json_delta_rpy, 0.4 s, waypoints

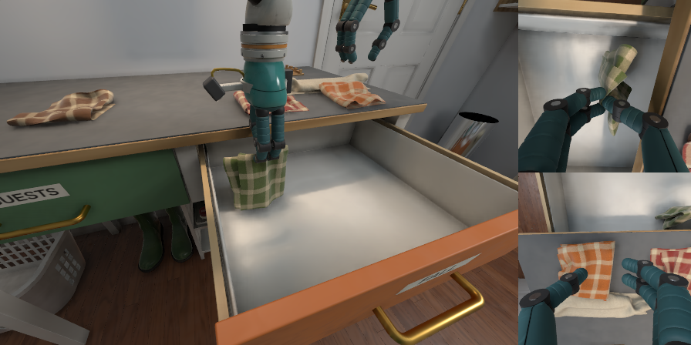R 544 -367 285, 0 0 -100, -2 100 0, 45, tips 0 -31 145, 12 30 146, -12 31 146. L 451 -121 146, 0 0 -100, 100 0 0, 0, tips 0 6 142, 12 -6 144, -12 -6 144. Base. Head -18 38. Camera 181 -27 325, 75 -24 -62, -31 -95 0

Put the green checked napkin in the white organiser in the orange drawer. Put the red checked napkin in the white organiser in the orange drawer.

{"right": {"thumb": {"thumb_x": 0.0, "thumb_y": -0.1, "thumb_z": 0.0}, "index": {"index_x": 0.0, "index_y": 0.1, "index_z": -0.1}, "middle": {"middle_x": 0.0, "middle_y": 0.1, "middle_z": -0.1}}, "left": {"position": {"x": -94.5, "y": -0.3, "z": -88.6}, "thumb": {"thumb_x": 0.0, "thumb_y": -15.8, "thumb_z": -9.0}, "index": {"index_x": 0.0, "index_y": 13.8, "index_z": -6.7}, "middle": {"middle_x": 0.0, "middle_y": 13.0, "middle_z": -6.4}}}
